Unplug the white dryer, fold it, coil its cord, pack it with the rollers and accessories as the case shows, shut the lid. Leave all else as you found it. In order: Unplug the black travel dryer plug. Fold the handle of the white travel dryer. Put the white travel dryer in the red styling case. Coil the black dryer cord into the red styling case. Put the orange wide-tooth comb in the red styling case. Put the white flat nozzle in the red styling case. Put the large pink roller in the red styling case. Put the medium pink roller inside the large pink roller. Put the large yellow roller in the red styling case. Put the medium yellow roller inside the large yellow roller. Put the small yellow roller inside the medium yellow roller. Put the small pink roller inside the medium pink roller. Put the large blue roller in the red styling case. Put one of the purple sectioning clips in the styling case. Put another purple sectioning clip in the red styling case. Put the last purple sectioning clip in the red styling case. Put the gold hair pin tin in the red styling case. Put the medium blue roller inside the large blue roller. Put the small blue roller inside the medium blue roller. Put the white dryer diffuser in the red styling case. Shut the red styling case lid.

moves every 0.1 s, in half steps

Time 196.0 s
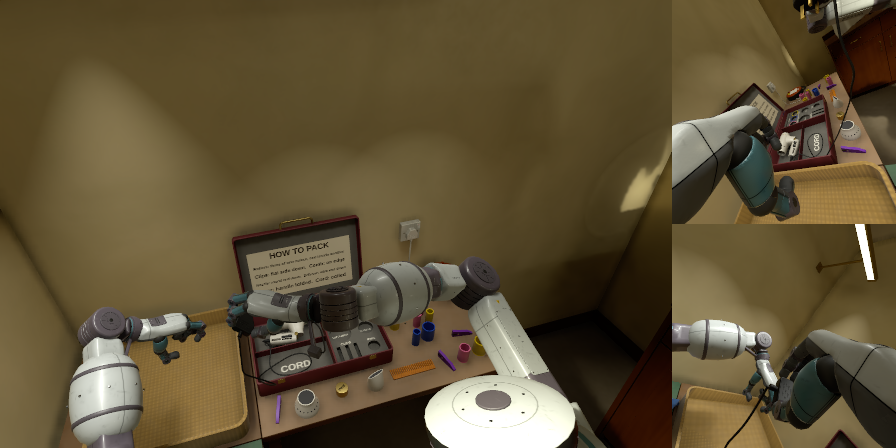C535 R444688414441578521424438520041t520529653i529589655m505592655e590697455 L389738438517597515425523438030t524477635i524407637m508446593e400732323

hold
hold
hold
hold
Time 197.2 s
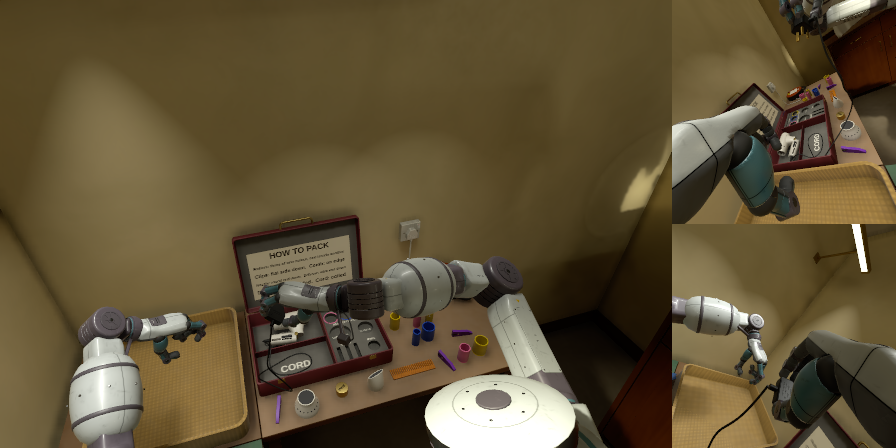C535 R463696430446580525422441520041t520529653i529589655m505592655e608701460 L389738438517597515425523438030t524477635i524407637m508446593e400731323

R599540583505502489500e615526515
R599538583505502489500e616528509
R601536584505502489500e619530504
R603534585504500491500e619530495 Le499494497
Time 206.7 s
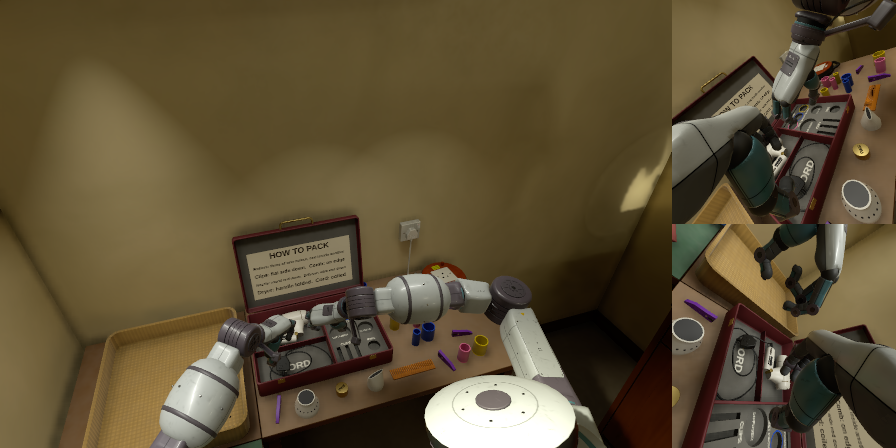C535 R490762476508590542402499522056t521520653i530596654m506596655e626725464 L454755449505599512461513409030t524477635i524407637m508446593e400733320

R629482529484522501500e614500492 L628534526495474502500
R630482527483522503500e617498485 L629534524497474501500
R630484527485522504500e618502479 L629536524497474501500
R630486527487522504500e619508472 L628536526496474500500
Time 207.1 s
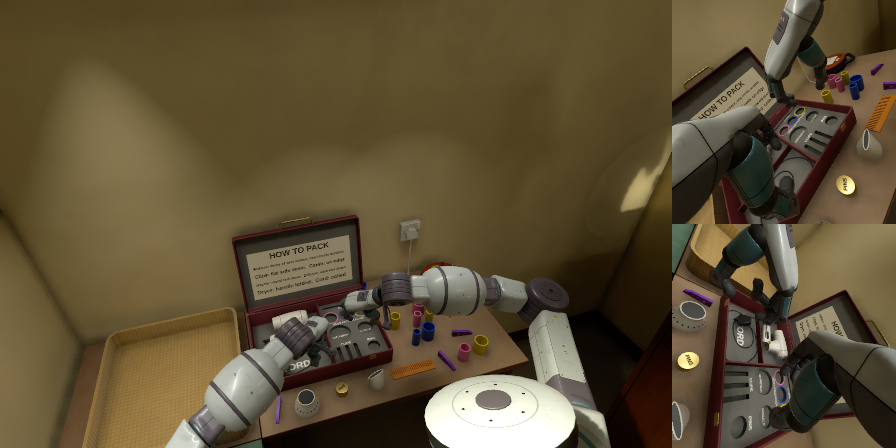C535 R521757481511595530408499539056t521520653i530596654m506596655e651725461 L485764454501600509482509402030t524477635i524407637m508446593e402735341

R631490528484522505500e618508465 L628536526494474499500
R631490528484522505500e615508459 L628538526494474499500
R631492528486522506500e614510452 L628538526496474500500
R630492527487522507500e610510446 L626538525496474500500
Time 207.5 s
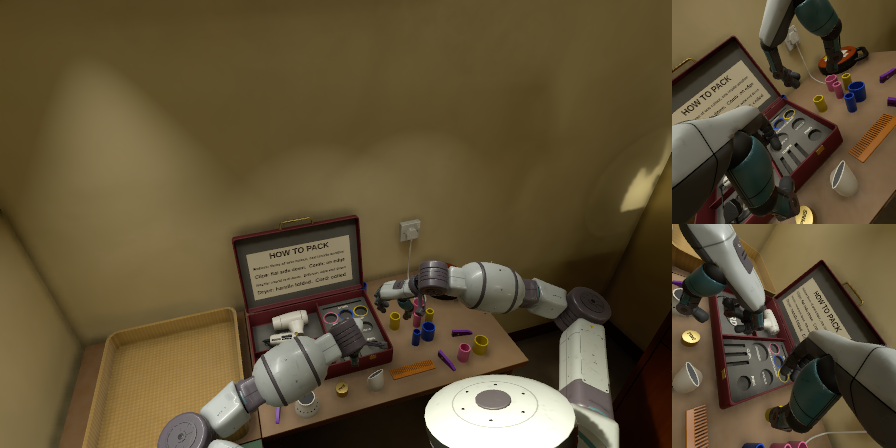C535 R549755486510598518415499553056t521520653i530596654m506596655e676727452 L513772459500600505501505400030t524477635i524407637m508446593e414737372

R631494525487522507500e606508439 L626540525495474502500
R630494527487522507500e602508435 L622540525496474500500
R630498527487522509500e601510428 L614542523496476500500
R626502525487522509500 L591540519496480500500
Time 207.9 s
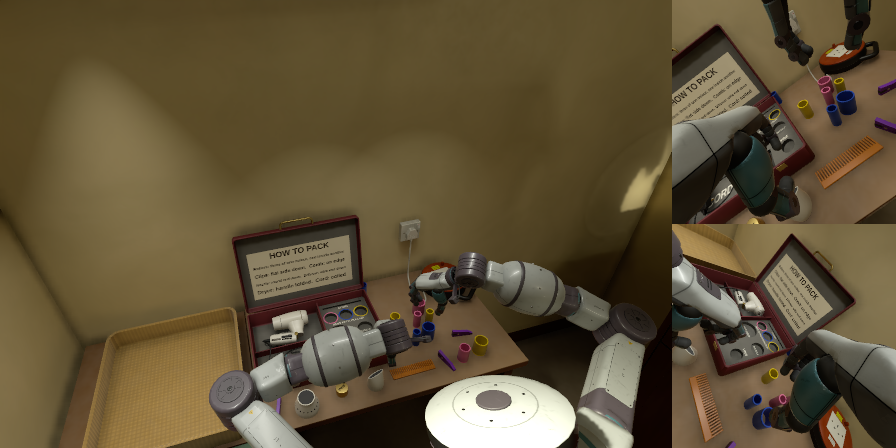C535 R577754490506600508425499566056t521520653i530596654m506596655e699729437 L539781464500600501520501402030t524477635i524407637m508446593e435741401

R618502523489520508500 L567534513497486501500
R596510519492516507500 L539524506
R572514513496512504500 L514510503500498500500
R541512507496506503500
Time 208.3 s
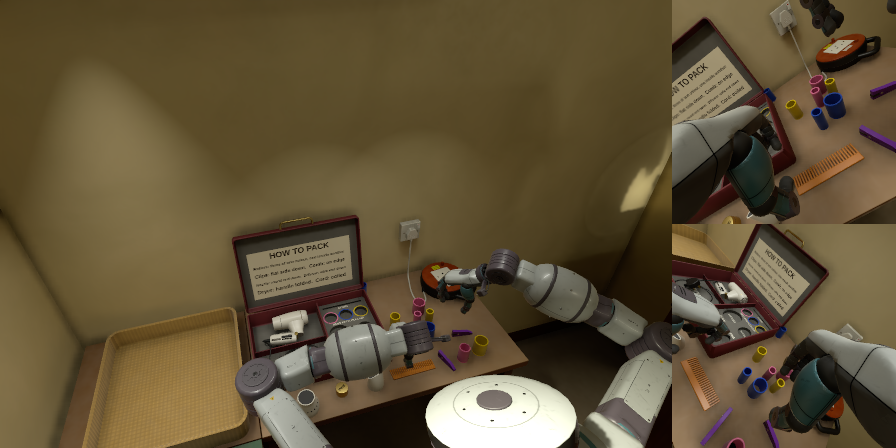C535 R598756493500600501434499575056t521520653i530596654m506596655e713732423 L549786466499600499527500404030t524477635i524407637m508446593e445744410

R514506503
hold
hold
hold
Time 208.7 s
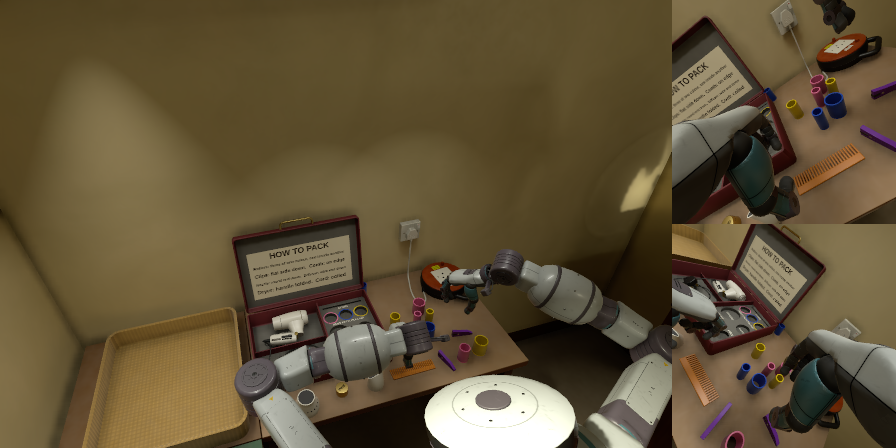C535 R600757494500600500434500575056t521520653i530596654m506596655e714732421 L548786466500600499527500404030t524477635i524407637m508446593e445744410

Rt500498501i499503501m500498499
Rt500490501i497512502m501482490
Rt500478501i495523501m501468472
Rt500472499i493524499m502463451
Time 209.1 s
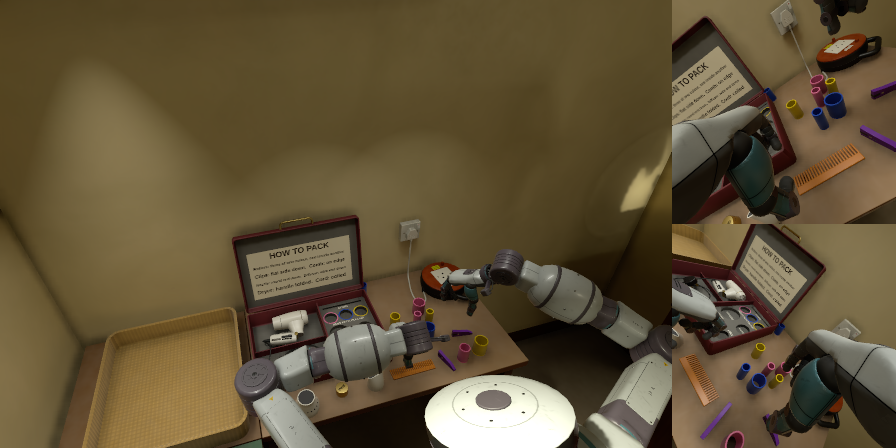C535 R600757494500600500434500575067t521505655i526614656m506571636e714732422 L548786465500600500527500404030t524477635i524407637m508446593e445744410

Rt501476497i495521496m502476449
Rm502489471
Ri499505498m501497490
Rm500500496
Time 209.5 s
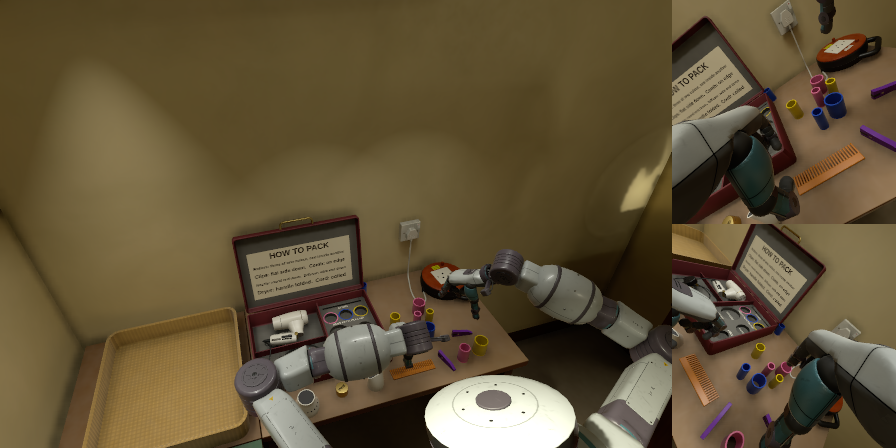C535 R600757494500600500434500575082t522487652i522625654m509554597e714732422 L548786465500600500527500404030t524477635i524407637m508446593e445744410

hold
hold
Rm500500499
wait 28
Rt499508502i499498501 L520516505e514504512
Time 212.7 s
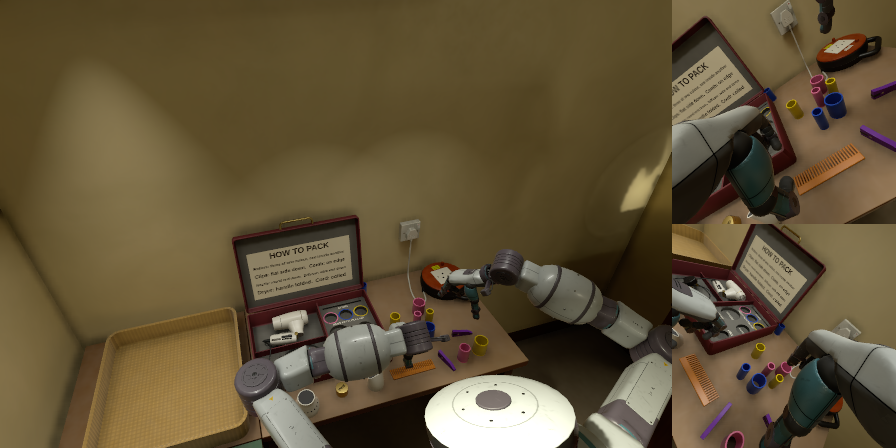C535 R600757494500600500434500575083t522486652i522626654m508554593e714732422 L548786465500600500527500404030t524477635i524407637m508446593e445744410

Rt499512502i499494501 L538538513e529516523
Rt500514501i500491500 L546564514e537532525
Rt500513500i500490500 L540582513503500499500e534548517
Rt500511500i500490500 L527586509e521548506
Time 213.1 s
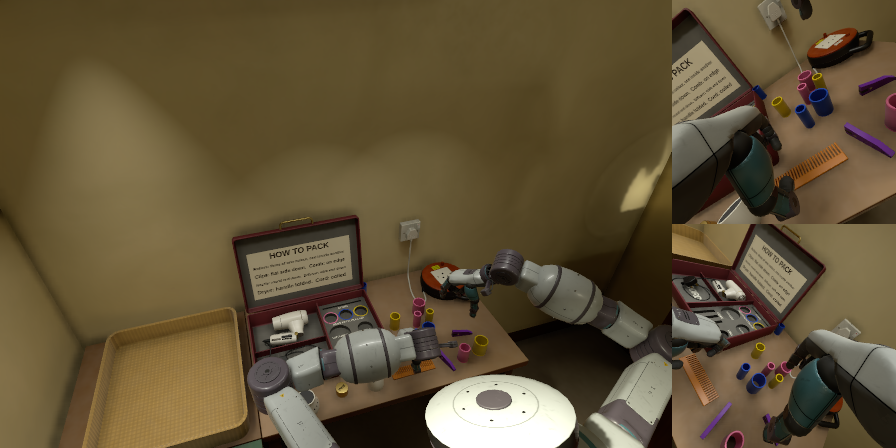C535 R600757494500600500434500575064t522501653i522616655m508554593e714732422 L557798468500600500527500404030t524477635i524407637m508446593e452750414

Rt500506500i500490500 L513580504e512544499
Rt500506500i500495500 L506562501e504534496
Rt500504500i500496500 L503544499e502524496
Rt500505500i500496500m500500499e501492498 L500522500500500500500
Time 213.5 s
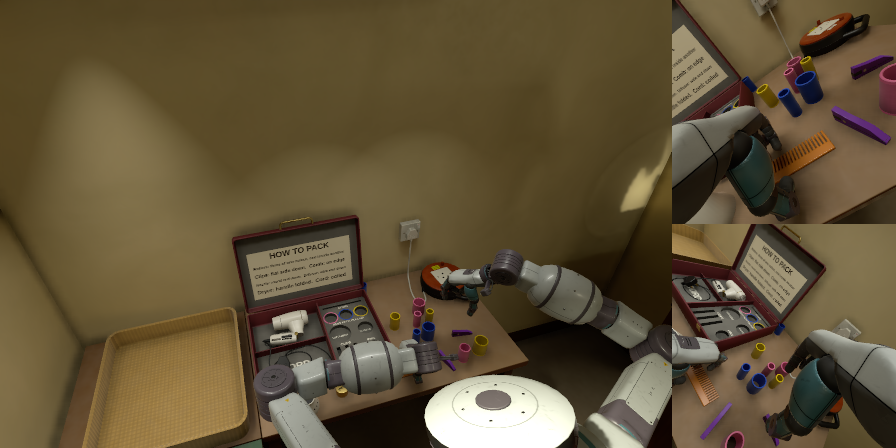C535 R600757494500600500434500575052t521509653i521608655m508554593e714732422 L559812468500600500527500404030t524477635i524407637m508446593e454758414

Rt501518499i502482499m500500497
Rt500501500i500498500m501500500
Rt500497500m500500501
Ri499509500
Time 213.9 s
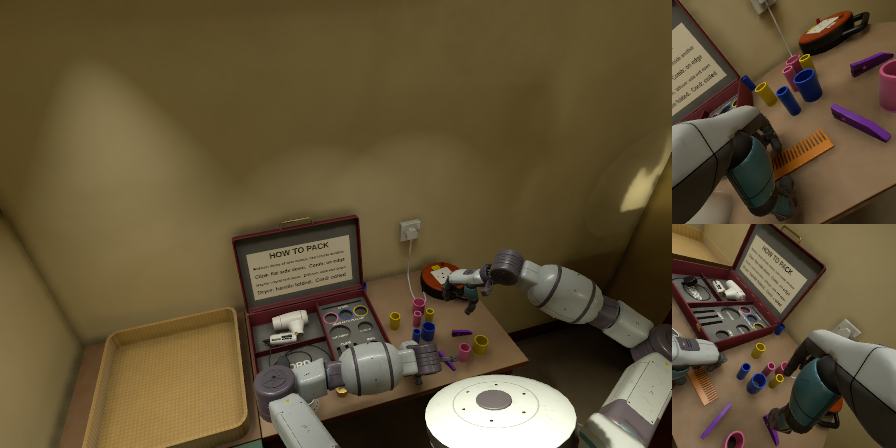C535 R600757494500600500434500575042t522515653i522602655m509554592e714731421 L559813468500600500527500404030t524477635i524407637m508446593e454758414

hold
L500502500
hold
L500504500
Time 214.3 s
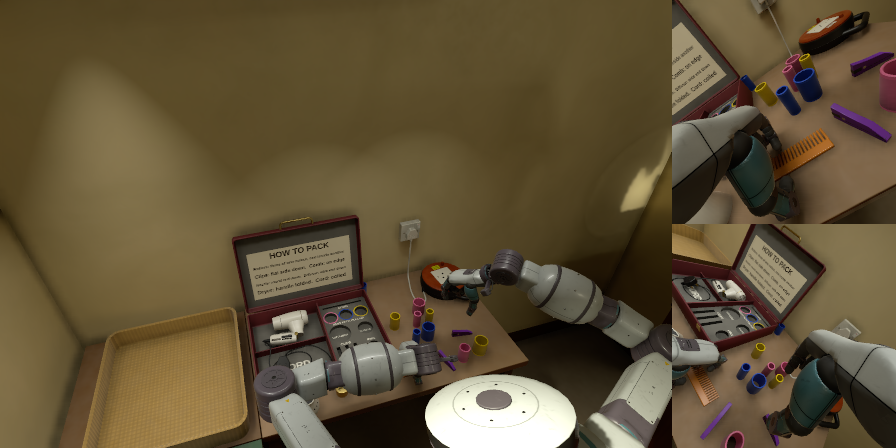C535 R600757494500600500434500575048t521511653i522605654m508555593e714731421 L559813468500600500527500404030t524477635i524407637m508446593e454758414

hold
L500502500
L500502500
hold
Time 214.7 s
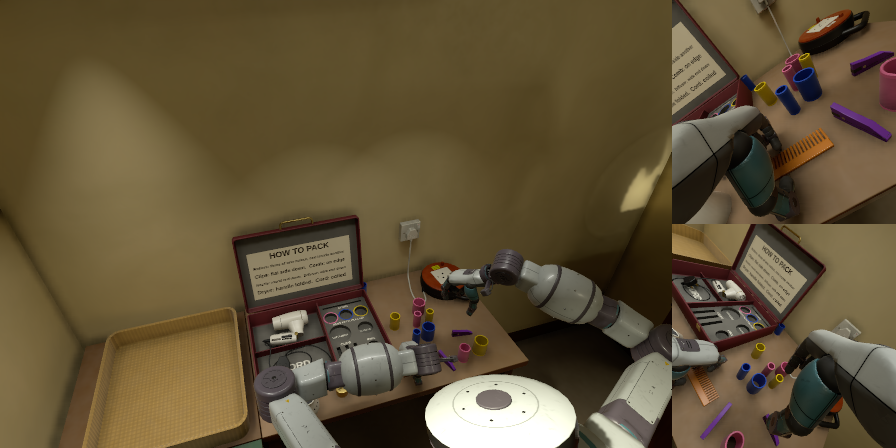C535 R600757494500600500434500575049t521511653i522605654m508555593e714731421 L559813469500600500527500404030t524477635i524407637m508446593e454758414

L500504500
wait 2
Li500500499
Lt500497498i500503498
Lt500496498i501505499
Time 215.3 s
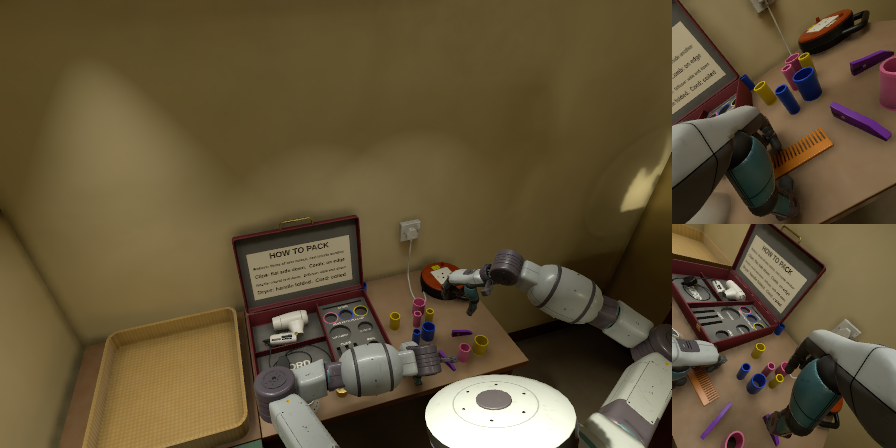C535 R600757494500600500434500575049t521511653i522605654m508555593e714731421 L559814468500600500527500404028t524476634i524408635m508446593e454758413

hold
Li501505500
Lt500496500i500505500
Lt500496500i500505500
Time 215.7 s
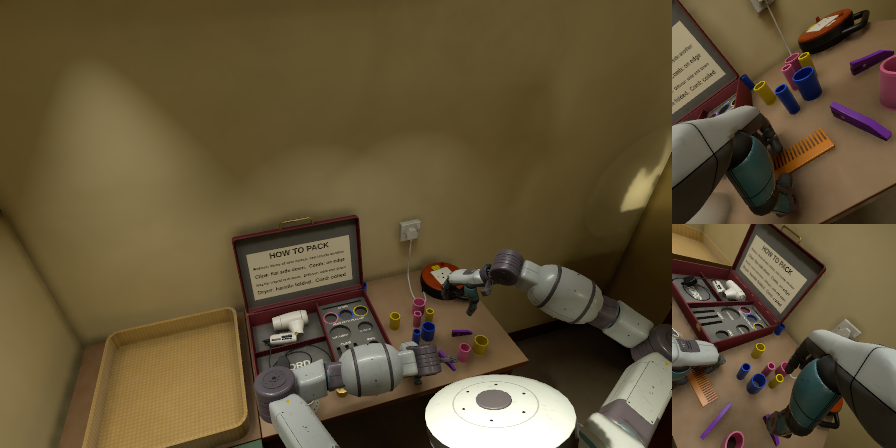C535 R600757494500600500434500575049t521511653i522605654m508555593e714731421 L559814468500600500527500404021t524472633i525415635m508446593e454758413

Lt500496500i500505500
Lt500501500i500501500
Lt501498499i501503499m500500498
L500502500m500500497
Lt501496499i501504499m500500496
L500504500t500497499
